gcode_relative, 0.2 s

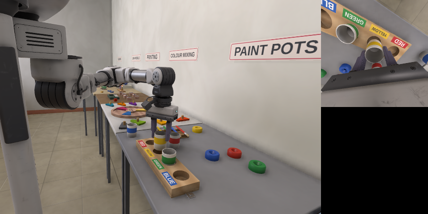R 530 -149 869, 0 0 -100, -35 94 0, 47. Base. Camera 97 -594 1130, 67 70 -23, 73 -68 5

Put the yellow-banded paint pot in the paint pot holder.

G91 G1 X-3.4 Y-1.3 Z-9.9 A0.0 B0.0 C0.0 S45.3
